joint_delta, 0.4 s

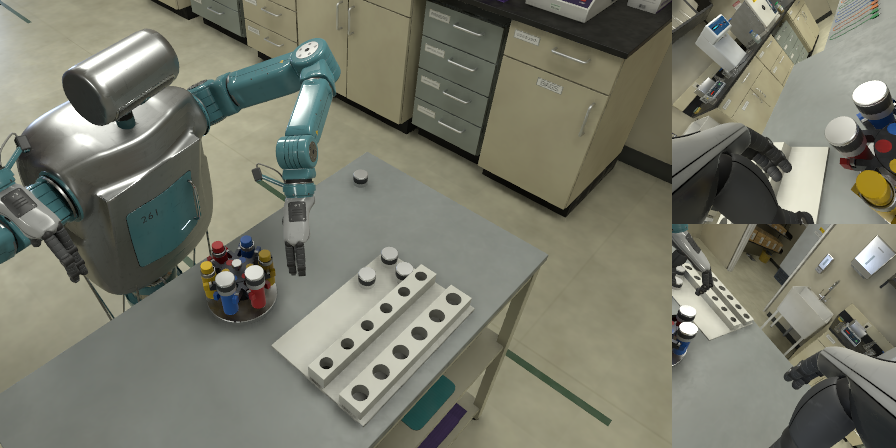R joints 143 77 -58 131 115 -115 61, 300 -314 322, 0 0 -100, 100 -1 0, 96, tips 15 -12 123, 21 106 124, 4 106 125. L joints 131 29 -110 103 99 -44 23, 531 27 149, 1 -1 -100, -63 78 -1, 48, tips 16 -15 124, 21 -78 125, 4 -78 125. Torso joints 209. Base. Camera 1035 -568 1016, -40 59 -70, 83 56 1

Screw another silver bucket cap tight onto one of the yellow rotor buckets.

R502498501498501498501500t500500500i500500500 L522520392483350489786499t500500500i500500500m500500500 B500500500
